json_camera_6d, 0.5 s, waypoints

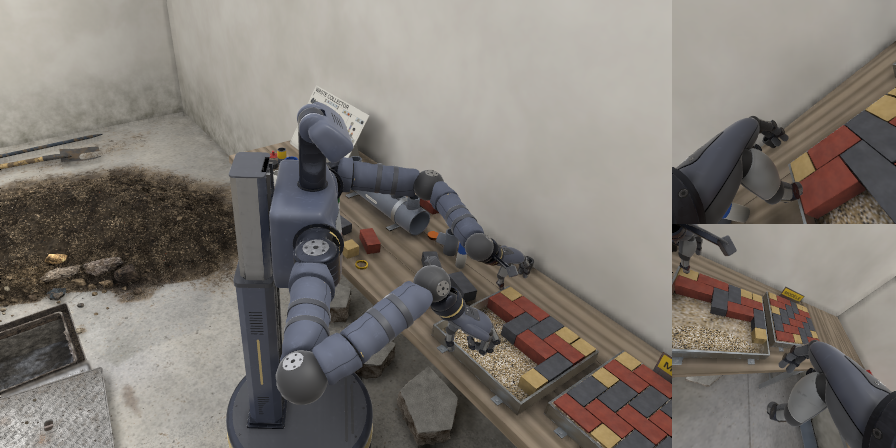R 292 273 1146, -2 83 56, 100 2 0, 54, tips 15 12 124, 24 81 126, 6 81 125, -10 40 66, -22 39 59. L 513 161 1501, 21 73 65, -85 47 -25, 66, tips 15 -7 124, 24 -87 126, 6 -88 126, -10 -40 66, -21 -39 59. Base. Camera 1875, 2 -83 -56
{"right": {"position": [0.292, 0.273, 1.146], "rotation": [0.012, -0.563, 0.826, 1.000, 0.020, 0.000], "gripper": 0.054, "thumb": [0.015, 0.012, 0.124], "index": [0.024, 0.081, 0.126], "middle": [0.006, 0.081, 0.125], "ring": [-0.010, 0.040, 0.066], "little": [-0.022, 0.039, 0.059]}, "left": {"position": [0.513, 0.161, 1.501], "rotation": [0.489, 0.500, -0.715, -0.848, 0.465, -0.254], "gripper": 0.066, "thumb": [0.015, -0.007, 0.124], "index": [0.024, -0.087, 0.126], "middle": [0.006, -0.088, 0.126], "ring": [-0.010, -0.040, 0.066], "little": [-0.021, -0.039, 0.059]}, "base": [0.000, 0.000, 0.000]}

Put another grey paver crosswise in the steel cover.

{"right": {"position": [0.292, 0.273, 1.147], "rotation": [0.012, -0.562, 0.827, 1.000, 0.020, -0.001], "gripper": 0.054, "thumb": [0.015, 0.012, 0.124], "index": [0.024, 0.081, 0.126], "middle": [0.006, 0.081, 0.125], "ring": [-0.010, 0.040, 0.066], "little": [-0.021, 0.039, 0.059]}, "left": {"position": [0.540, 0.063, 1.520], "rotation": [0.321, 0.535, -0.781, -0.931, 0.329, -0.157], "gripper": 0.066, "thumb": [0.015, -0.006, 0.124], "index": [0.024, -0.087, 0.126], "middle": [0.006, -0.088, 0.126], "ring": [-0.010, -0.040, 0.066], "little": [-0.021, -0.040, 0.059]}, "base": [0.000, 0.000, 0.000]}
